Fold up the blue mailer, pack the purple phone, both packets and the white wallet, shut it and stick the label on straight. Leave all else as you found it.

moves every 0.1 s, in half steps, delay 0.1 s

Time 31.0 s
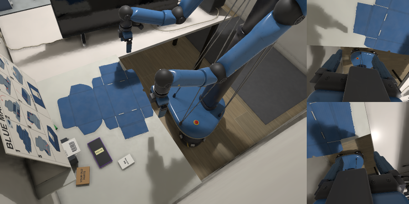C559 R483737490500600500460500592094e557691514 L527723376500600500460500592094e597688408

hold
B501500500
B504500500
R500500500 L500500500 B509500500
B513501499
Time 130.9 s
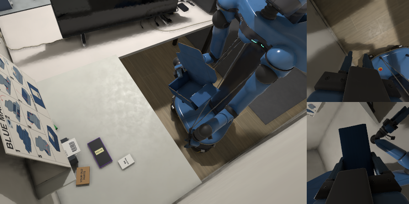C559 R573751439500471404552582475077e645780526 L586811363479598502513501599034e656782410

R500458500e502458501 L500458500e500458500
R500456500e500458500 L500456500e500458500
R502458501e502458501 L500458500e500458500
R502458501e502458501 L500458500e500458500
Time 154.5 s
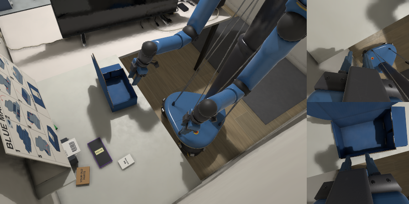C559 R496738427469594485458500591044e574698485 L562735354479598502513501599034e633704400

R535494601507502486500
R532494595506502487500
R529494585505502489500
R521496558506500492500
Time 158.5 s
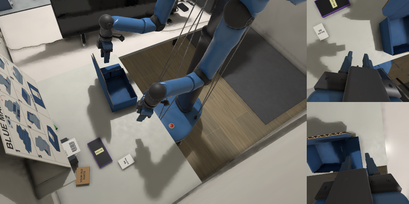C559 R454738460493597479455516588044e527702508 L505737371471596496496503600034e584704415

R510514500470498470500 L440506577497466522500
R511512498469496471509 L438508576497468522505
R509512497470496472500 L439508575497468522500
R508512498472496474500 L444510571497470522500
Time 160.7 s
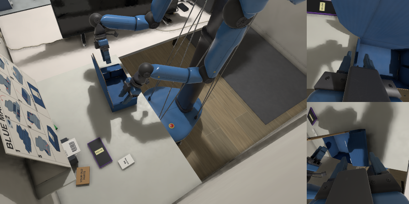C559 R457743460524582448464558574070e520701510 L483748398452585477457500590039e591704419

R502544497 L500564500500500500489
R502552497 L500556500
R502548497500502500500 L498546499500502500497
R501528498 L500534500
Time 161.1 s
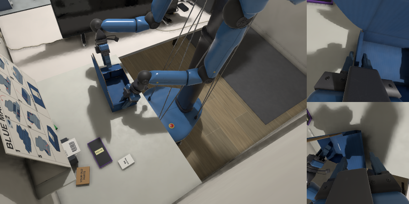C559 R458752459525582448464558574070e520701510 L483762398453585477457500590026e591704419

R501508498 L502524501
R506498487 L502512501
R511496476502500501497 L503508499
R513494470504500501500
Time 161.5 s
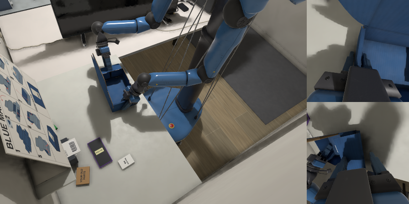C559 R459754457524582448465558574070e521701510 L483765398452585478458500591027e590704419

R513494467506500502493
R514494469507500505500
R513496470509500504490
R513498470511500505500
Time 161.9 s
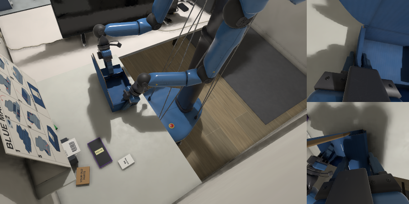C559 R462753451522585452464553577060e523701508 L483765398453585478458500591027e590704419

R513500470513500506500
R509510480522500510500
R504516491535500517500
R502518494540500520500
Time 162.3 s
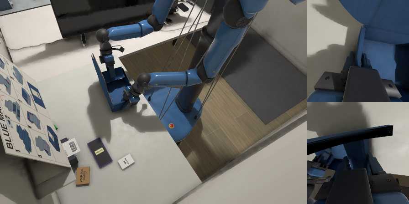C559 R464754446516593466460538584060e524701506 L483765398453585478458500591027e590704419

R502516494537500521497
R498514496519502525500
R492512497502504533495
R493512500492504536500
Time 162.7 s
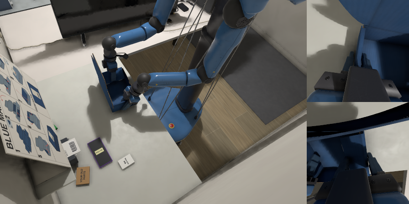C559 R464757445501599486457513589057e526701502 L483765398453586478458500591027e590704419

R493510500491502538497
R493508500492502536500
R491508499492502536497
R491508499492502536500
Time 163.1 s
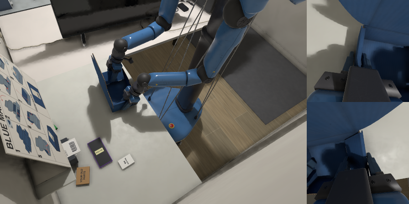C559 R462759445470593480456505590050e537704510 L483765398453585478458500591027e589704419

R494508498493502534491
R495504504499502523500
R495504507503502509490
R495504507505500503500
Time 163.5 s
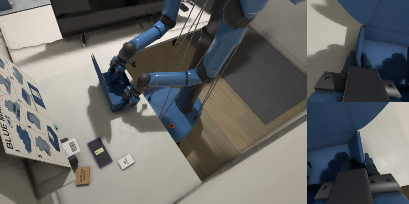C559 R461760446451585479457498590036e544704516 L483765398453585478458500591027e590704419

R495504507506500502493
R495504511508500503500
R495502511509500504493
R494500513509502504500
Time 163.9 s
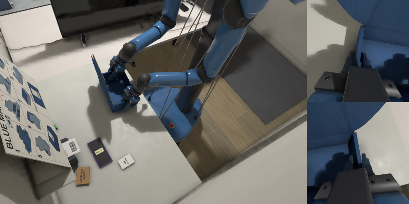C559 R460761447450585482457493590022e544704516 L483765398453585478458500591027e590704419

R491500513508502503490
hold
R495504507
R497510505
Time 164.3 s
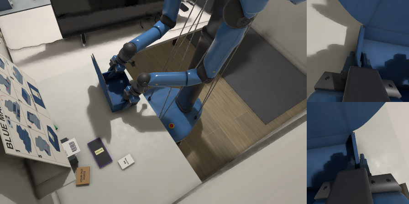C559 R459760449448584485457490590015e544704516 L483765398453585478457500590027e589704419

R497520505
R497528505506500502507
R495536507
R497540508504502501500 L501508498499500502500
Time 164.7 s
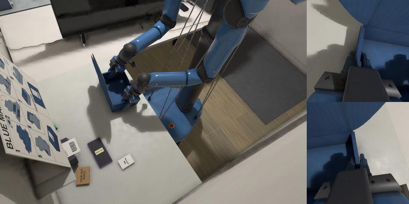C559 R459762449448584485457489590017e543704516 L483765398453585478457500590027e589704419

R498540506
hold
hold
hold
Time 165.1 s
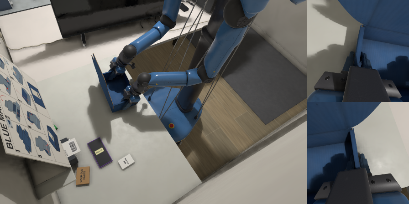C559 R459765449448584484457490590017e543704515 L483765398453585477457500590027e589704419

hold
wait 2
R497522505504502501510
hold
hold
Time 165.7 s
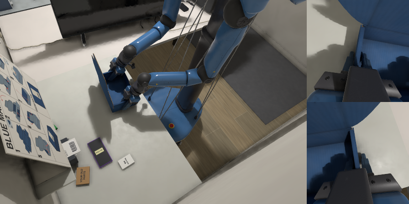C559 R459765449448584485457490590023e543704515 L483765398453585477457500590027e590704419

R496518502503500502500
R496520502
R496522502501500503491
hold
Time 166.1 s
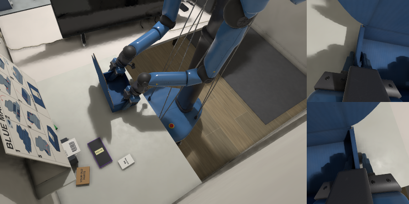C559 R459766449449585487457488590027e543704515 L483765398453585477457500590027e589704419

hold
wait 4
R495522504499502504524
hold
hold
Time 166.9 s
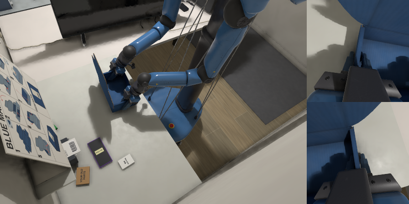C559 R459766449449585486457489590018e543704515 L483765398453585477457500590027e589704419

hold
hold
hold
R498518499497498501500
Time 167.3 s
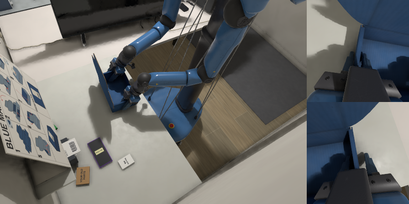C559 R459766450448585487458488590041e543704515 L483765398453585477457500590027e589704419

R499506497489498498500
R499496494486500495500
R498486496483500496500
R498474496487498498500
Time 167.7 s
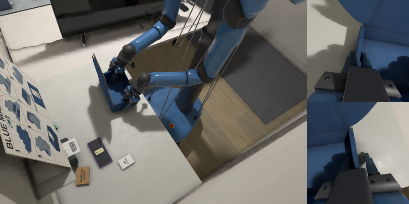C559 R459765449451585483458494591042e543705516 L483765398453585477457500590027e590705419

R501470498
R501476498
hold
R498498499498500499500
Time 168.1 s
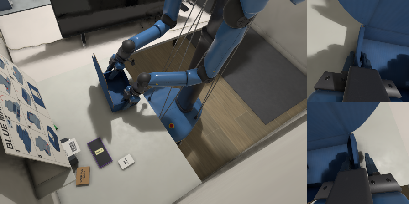C559 R460760449452585477457500590042e545704517 L483765398453585477457500590027e590704419

hold
hold
R498502499 L498508499499500502514
hold
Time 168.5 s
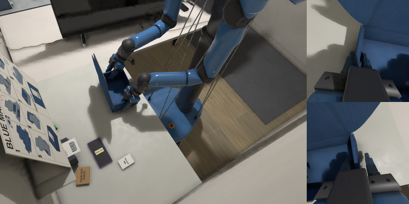C559 R459759449452585477457501590042e545704517 L483765398453585477457500590027e590704419

hold
hold
hold
hold
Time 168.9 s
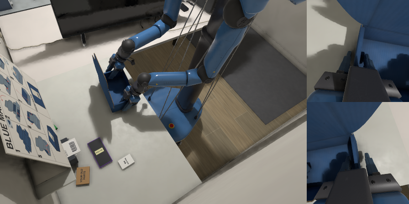C559 R459759449452585477457500590042e545704517 L483765398453585477457501590041e590704419

R498488499 L499494497
R498466499 L499472497
R500452500 L498446499
R502448501 L502428501
